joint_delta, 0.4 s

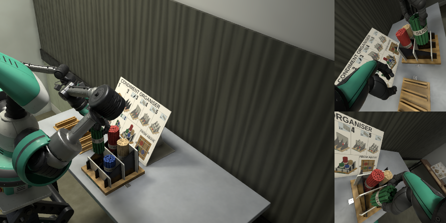R joints 140 19 -107 125 103 -98 145, 351 -47 244, 0 0 -100, 65 -76 0, 46, tips 15 13 125, 24 73 125, 6 75 125, -10 43 55, -22 42 51. L joints 132 77 -119 130 98 -52 2, 415 173 203, -1 -1 -100, -65 76 0, 26, tips 15 -27 124, 24 -67 125, 6 -67 125, -10 -40 66, -22 -39 60. Torso joints 242. Base. Camera -255 -1146 1194, 56 61 -56, 75 -66 4

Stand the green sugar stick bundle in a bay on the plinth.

R482494482497481510501485t501519498i499490498m500491498r500499500l501500501 L500499500499500500500501t500500500m500500500r500500500l501500499 B500500500
